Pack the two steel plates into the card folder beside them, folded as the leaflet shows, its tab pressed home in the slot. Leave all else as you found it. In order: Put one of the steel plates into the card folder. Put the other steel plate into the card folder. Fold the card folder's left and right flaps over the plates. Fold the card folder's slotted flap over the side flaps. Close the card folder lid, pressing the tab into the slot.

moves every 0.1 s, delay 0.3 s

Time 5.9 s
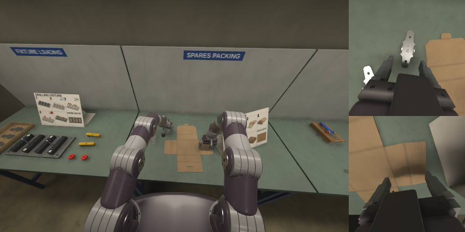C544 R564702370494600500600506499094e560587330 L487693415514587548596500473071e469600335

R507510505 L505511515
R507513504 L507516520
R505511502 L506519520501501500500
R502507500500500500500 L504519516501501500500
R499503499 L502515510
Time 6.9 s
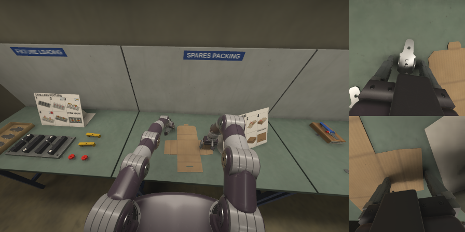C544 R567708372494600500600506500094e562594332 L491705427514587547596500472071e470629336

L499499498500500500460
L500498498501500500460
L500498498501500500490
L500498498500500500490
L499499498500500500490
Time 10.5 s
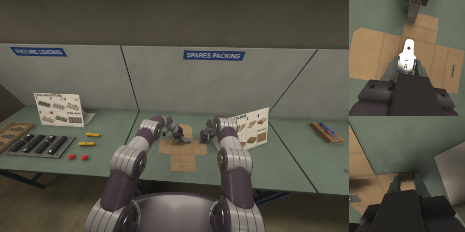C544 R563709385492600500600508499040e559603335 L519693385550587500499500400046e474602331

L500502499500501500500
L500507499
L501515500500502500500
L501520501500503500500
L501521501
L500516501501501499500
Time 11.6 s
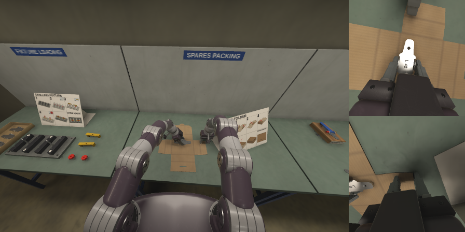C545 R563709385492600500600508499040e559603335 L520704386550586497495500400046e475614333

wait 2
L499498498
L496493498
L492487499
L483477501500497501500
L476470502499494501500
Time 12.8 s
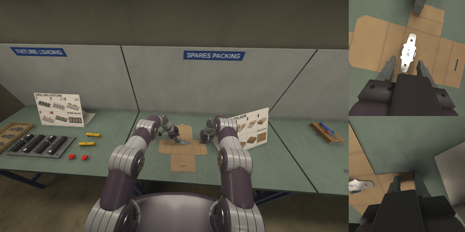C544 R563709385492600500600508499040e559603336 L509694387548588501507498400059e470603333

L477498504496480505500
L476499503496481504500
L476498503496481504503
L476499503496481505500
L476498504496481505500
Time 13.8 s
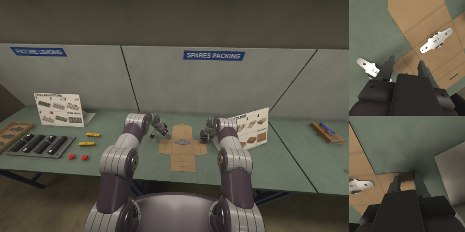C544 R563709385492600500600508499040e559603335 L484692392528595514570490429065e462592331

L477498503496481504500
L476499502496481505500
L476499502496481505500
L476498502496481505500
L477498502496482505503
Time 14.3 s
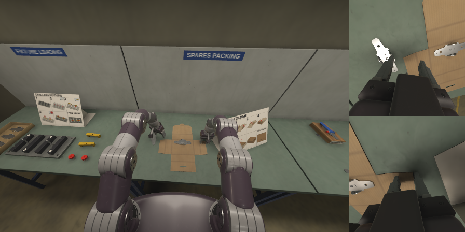C544 R563709385492600500600508499040e559603335 L472691394516598514590492458068e459591332

L478498501497483505500
L481499501497485504500
L486498500498488503500
L490499500499492502500
hold
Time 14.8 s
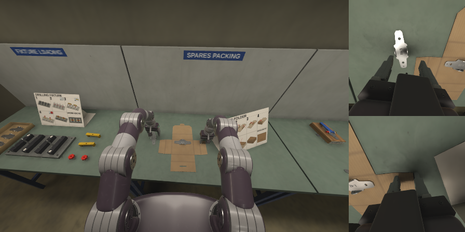C544 R563709385492600500600508499040e559603335 L461691395504599511599497486071e456592333

hold
L500499499500500500500
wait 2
L500503499500498500500
L500507500500495500500
L500515502500491500500
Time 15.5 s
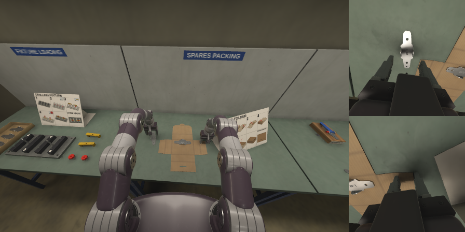C544 R563709385492600500600508499040e559603335 L456691396500600509600500499071e455593334

L500522503500489500500
L500526503500490500500
L500526502501494500500
L500521501501497500500
L499515500
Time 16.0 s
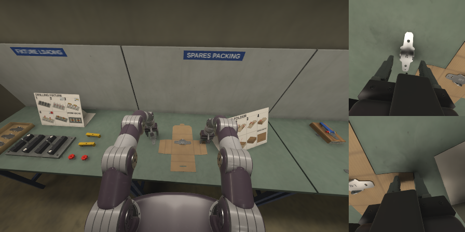C544 R563709385492600500600508499040e559603335 L457697397499600508599500510071e456599336

L499507499
L500502499
hold
L500499499500500500460
L500499499500500500460
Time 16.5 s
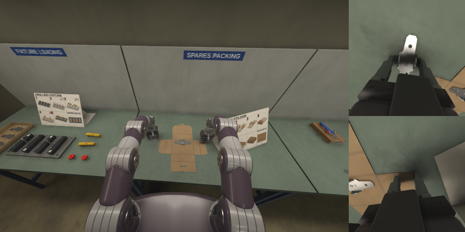C544 R563709385492600500600508499040e559603335 L456707398499600508599500516071e456609337

L500499499500500500460
L500499499500500500490
L499499499500500500490
L499499498500500500490
hold
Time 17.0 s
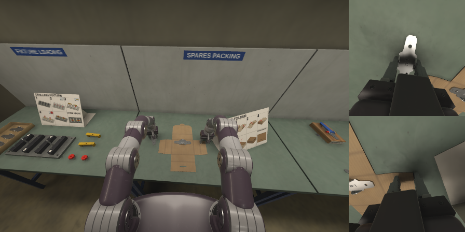C544 R563709385492600500600508499040e559603335 L457707398499600508599500516046e456609337

hold
L500499499
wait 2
L500496499500502500500
L500492498500505500500
L501485498500510500500
L502479497500515500500
L504477495500518500500
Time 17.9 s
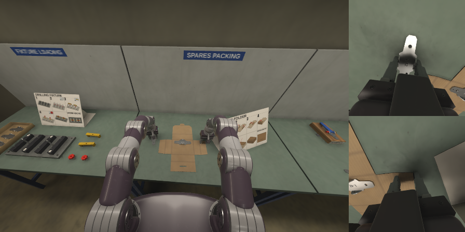C544 R563709385492600500600508499040e559603335 L456707398499600508599500516046e456608337

L507479493500519500500
L512483492500520500500
L517487491500520500500
L522492488500520500500
L526495486500520500500
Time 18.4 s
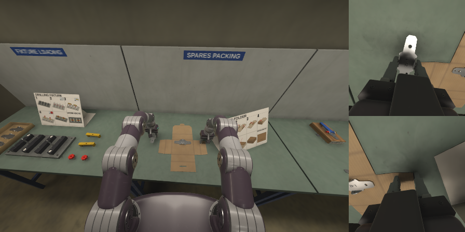C544 R563709385492600500600508499040e559603335 L459697396501600509599500486046e456599335

L529498485499520499500
L529499485499519499500
L529498485500519500500
L529498484500520500500
L529499484500520500500
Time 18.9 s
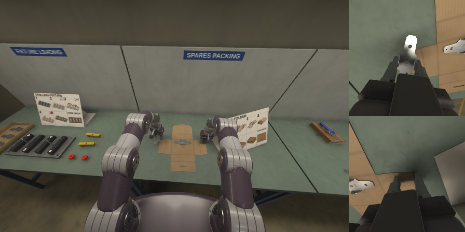C544 R563709385492600500600508499040e559603335 L472695390504600508587500451046e462593333

L528499485500520499500
L528499485499520499500
L529498485499520500500
L529499485500519500500
L529499485500520499500
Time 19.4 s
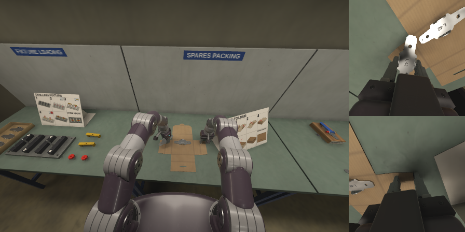C544 R563709385492600500600508499040e559603335 L487695382507600506564500424046e470590330

L528499485500520499500
L528498485500520500500
L528499484500520500500
L528499485500519500500
L526499486500518499500
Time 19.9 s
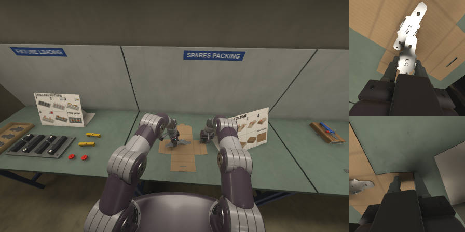C544 R563709385492600500600508499040e559603335 L502695375508600503533500406046e479590327

L523498488500516499500
L517498491500512499500
L511499493500508500500
L505499496500504500500
hold
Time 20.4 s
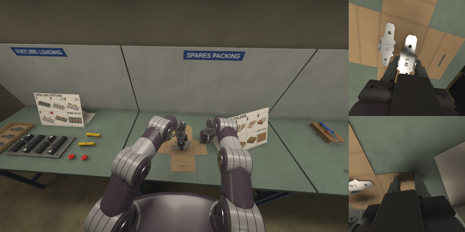C544 R563709385492600500600508499040e559603335 L516695368509600500502500400046e487590324

hold
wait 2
L499505499
L499513499
L499522498
L499525499
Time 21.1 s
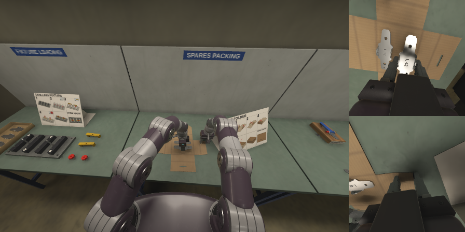C544 R563709385492600500600508499040e559603335 L518695367509600500496500400046e489590323

L499520499
L499513499500500499513
hold
L499501499
hold
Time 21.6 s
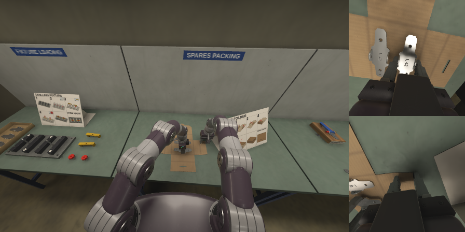C544 R563709385492600500600508499040e559603335 L518705367508600499497499400046e490599325

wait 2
L499498499
L498492499
L497485499
L493476499500497500500
L487471499500492501497
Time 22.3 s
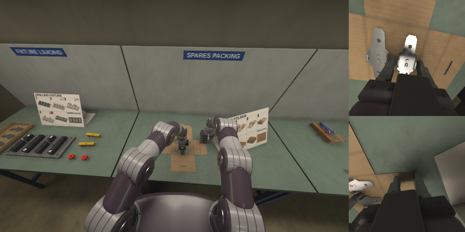C544 R563709386492600500600508499040e559603335 L518707367509600499496499400059e489600325

L480476499499487501500
L475486499498483500500
L474494499498480500500
L474497499498480501495
L474499499498480501500
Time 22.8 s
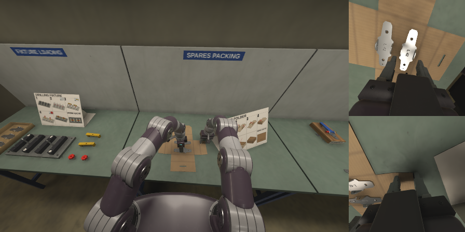C544 R563709386492600500600508499040e559603336 L514697368509600500504500400056e486590324

L474500499498480500500
L474500499498480500500
L474500499498480501495
L474500499498480501500
L474500499498480500500
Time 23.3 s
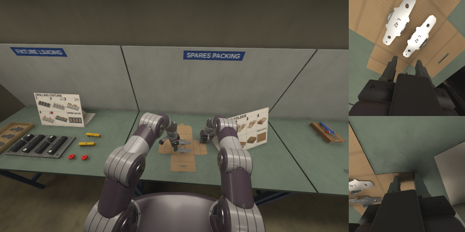C544 R563709386492600500600508499040e559603336 L500695368509600500541496409051e478586325

L474500499499481500500
L475500499499481501496
L476500499498480501500
L477502499498480500500
L480504499499480500500
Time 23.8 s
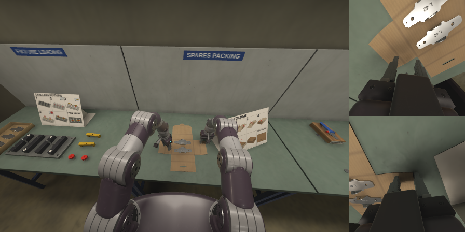C544 R563709386492600500600508499040e559603336 L487695368509600500571493430046e471584326

L484506499499480501500
L489509498498480501500
L493511498498481501500
L496513499499481500500
L498514499499482500500
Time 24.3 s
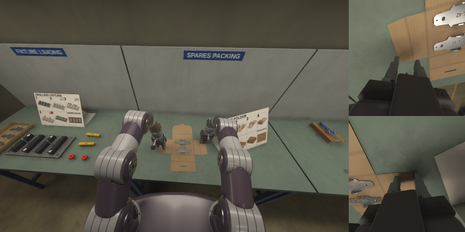C544 R563709385492600500600508499040e559603335 L477697368509600500590492456042e465584327

L499514499499485500500
L500512499499490500500
L500510499500495500500
R499500499 L500508499
hold
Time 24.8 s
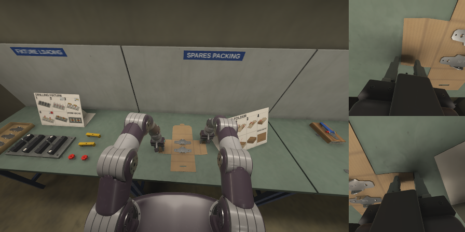C544 R563709385492600500600508499040e559603335 L474704368508600500599492492042e464590329

L499501499500500500497
hold
L500501499
hold
hold
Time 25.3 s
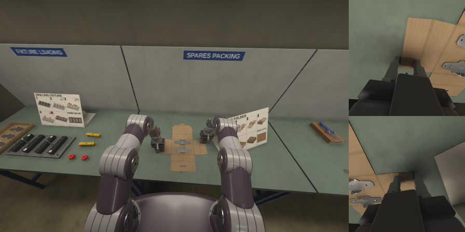C544 R563709386492600500600508499040e559603336 L474708368508600500600492496040e464592331

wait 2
R499500500 L502500498
R498500501500501500500 L504500497500499499500
R497500501 L505500497
R497500500500501501500 L504500497
R498500497 L503500495
R498500493 L501500492
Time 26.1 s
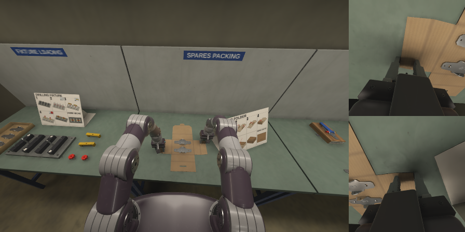C544 R563709386493600500600507498040e559603336 L475708368508600500600492497040e465592331

R498500486 L501500486
R498500480 L501500480
R498500475 L500500476
R498500472 L500500473
R498500471 L500500473
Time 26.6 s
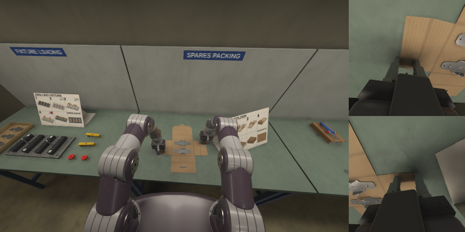C545 R562709384493600501600507498041e559601335 L475708365508600500600492497040e465591329

R498500472 L500500473
R498500475 L500500476
R499500478 L500500479
R499500482 L500500483499500500500
R499500488 L500500489
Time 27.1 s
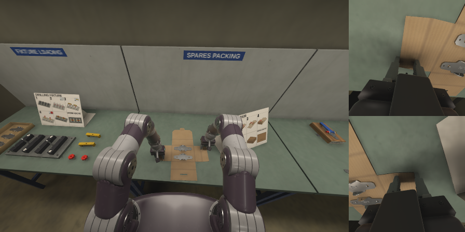C544 R562709371492600501600508498041e559594332 L475708352508600501600492497040e466587326

R499500493 L500500494
hold
hold
hold
hold
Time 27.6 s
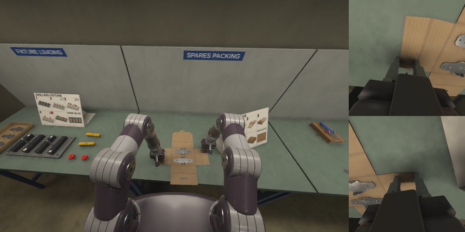C544 R562709366492600501600508498041e560591331 L475708347507600500600493497039e466585324

R498499497 L501499498
R498498497 L501497498
R498494497 L502493498
R498489498500500500500 L502489500
R497485499 L503485500
R495484499e498494497 L504483501e501486499
R495487499 L504487501
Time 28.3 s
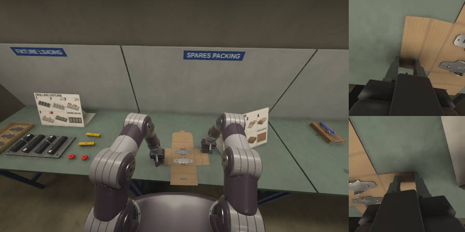C544 R562707365492600500600508498041e559590330 L475706346507600500600493498040e466584323

hold
R500504499500500502500 L500504501501500498500
R502512499500500503500 L498511501501500497500
R503516499500500503500 L497515500500500496500
R502515499500500504500 L497514500500501496500
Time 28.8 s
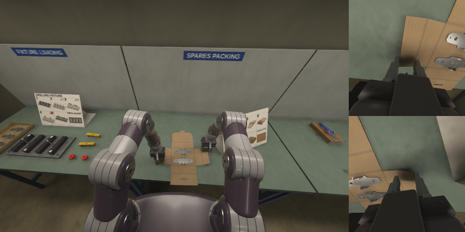C544 R561703366493600500600507498042e558586329 L476702346507600499600493498041e467580323

R501508499 L498508500
hold
R498499499 L501499499
R497498499 L502498499
R497493499 L503493499
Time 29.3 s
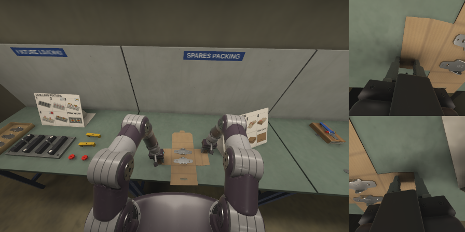C544 R562709365488599500599512498040e561592330 L475708346512599500599488497039e464586323

R496487499 L503487499
R494482498 L505482500
R491479498 L508479500
R488478498 L511477500
R485479498 L514478500
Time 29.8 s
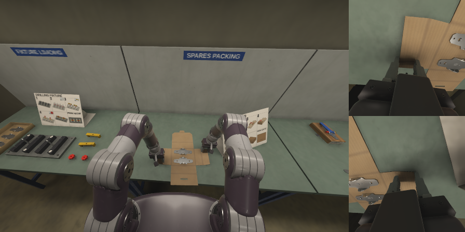C544 R561705366488599501599512498042e561589329 L475705346512599500599488497041e465583323

R485483498 L515482501
R486487498 L514486501
R487491498 L513490501
R488495499 L511495499
R491503499500500499500 L507503499500500501500
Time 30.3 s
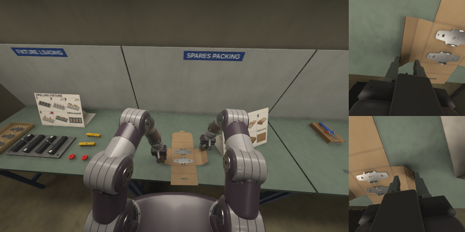C544 R556695366489599501599511498041e557581327 L481695346511599500599489498040e468575319

R496511499500500496500 L504512499500500503500
R499518499500500494500 L501518500500500505500
R500519499500500494500 L499519499501500506500
R500512499500500496500 L499512499501500504500
hold
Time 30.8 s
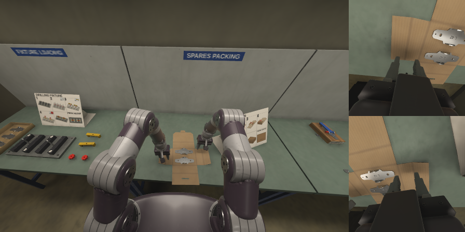C544 R552696366491600500600509498040e553581327 L485695346510600500599490497039e471575320

hold
R500499498500500500460 L500499498500500500461
hold
hold
L499499500
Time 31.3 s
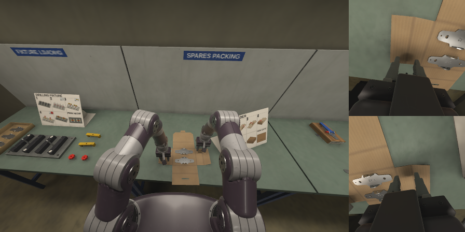C544 R552702366496600500600504498040e551585328 L485701346504600500600496497039e474579321

hold
hold
hold
R504500500 L494500498500499499517
R511501500500500501530 L487501498500499499539
R521503501500499502500 L480503497500498498500
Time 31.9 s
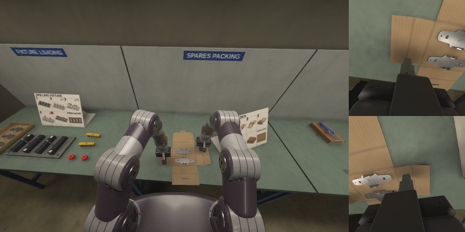C544 R552702366496600500600504498000e551585328 L485701346504600500600496497000e474579322

R528504502500498502540 L478504496500498497500
R527506502500498502500 L484508497
R520507501500499502500 L492512498500499499500
R511509501 L498512499
R504510500 L499509499
